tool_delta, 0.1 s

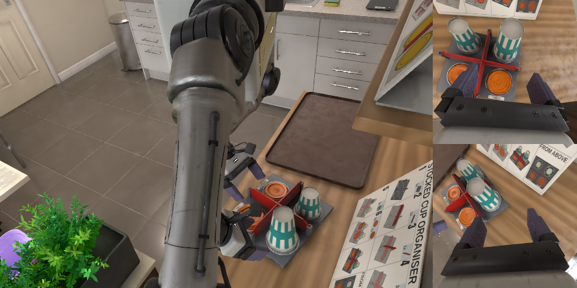R 12 686 432, 67 71 22, 30 0 -95, 78. L 15 722 632, 54 69 -49, -67 0 -74, 94. Base. Camera 896, -7 65 75, 99 11 0

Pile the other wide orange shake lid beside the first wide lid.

R500500500 L514500490500501500500 B500500500
